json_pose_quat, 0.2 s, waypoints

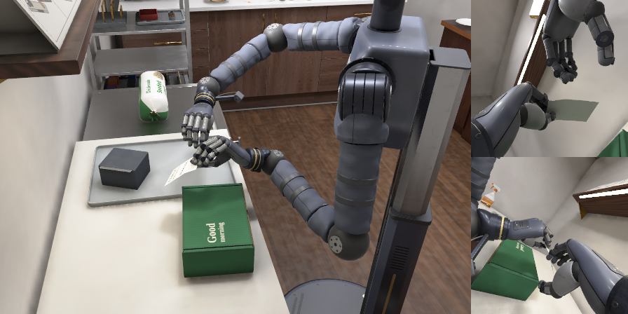R 485 128 177, -12 63 -77, -13 76 64, 47, tips 15 16 124, 21 78 125, 4 78 125, -13 78 121, -28 80 109. L 455 241 196, 63 74 -22, -41 7 -91, 0, tips 15 -42 123, 22 -52 126, 5 -52 125, -12 -47 122, -28 -49 109. Base. Camera 85 1124 833, 24 -80 -54, -96 -29 1
{"right": {"position": [0.485, 0.128, 0.177], "rotation": [0.034, 0.081, -0.936, -0.339], "gripper": 0.047, "thumb": [0.015, 0.016, 0.124], "index": [0.021, 0.078, 0.125], "middle": [0.004, 0.078, 0.125], "ring": [-0.013, 0.078, 0.121], "little": [-0.028, 0.080, 0.109]}, "left": {"position": [0.455, 0.241, 0.196], "rotation": [0.614, -0.672, 0.401, -0.106], "gripper": 0.000, "thumb": [0.015, -0.042, 0.123], "index": [0.022, -0.052, 0.126], "middle": [0.005, -0.052, 0.125], "ring": [-0.012, -0.047, 0.122], "little": [-0.028, -0.049, 0.109]}, "base": [0.000, 0.000, 0.000]}

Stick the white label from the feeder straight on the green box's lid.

{"right": {"position": [0.489, 0.188, 0.187], "rotation": [0.033, 0.081, -0.937, -0.339], "gripper": 0.046, "little": [-0.028, 0.081, 0.109]}, "left": {"position": [0.397, 0.244, 0.178], "rotation": [0.580, -0.761, 0.287, -0.040], "thumb": [0.017, -0.059, 0.116], "index": [0.020, -0.041, 0.121], "middle": [0.005, -0.045, 0.121]}}
